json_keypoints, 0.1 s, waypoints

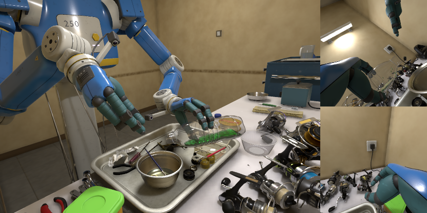R 606 -111 194, 38 51 -77, 81 -59 0, 13, tips 16 27 124, 15 67 126, 7 43 74. L 605 76 112, 77 -20 -60, -58 18 -80, 55, tips 15 -11 125, 21 -80 125, 4 -80 125. Camera 867 -285 313, -72 63 -28, 67 74 -6
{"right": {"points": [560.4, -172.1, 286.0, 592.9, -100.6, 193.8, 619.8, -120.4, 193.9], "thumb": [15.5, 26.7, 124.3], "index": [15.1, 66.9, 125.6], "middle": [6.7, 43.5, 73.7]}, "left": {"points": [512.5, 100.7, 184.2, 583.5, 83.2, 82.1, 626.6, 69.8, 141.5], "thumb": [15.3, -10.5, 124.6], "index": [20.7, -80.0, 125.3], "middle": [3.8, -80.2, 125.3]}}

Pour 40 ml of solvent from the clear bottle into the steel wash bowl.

{"right": {"points": [560.4, -171.7, 286.1, 592.3, -99.8, 193.8, 620.3, -120.4, 194.0], "thumb": [15.4, 26.8, 124.3], "index": [14.5, 66.6, 125.8], "middle": [6.6, 43.5, 73.2]}, "left": {"points": [512.4, 100.9, 185.0, 587.3, 82.2, 88.1, 622.6, 71.2, 137.0], "thumb": [15.5, -27.9, 122.7], "index": [20.4, -69.1, 124.3], "middle": [4.0, -74.5, 124.3]}}
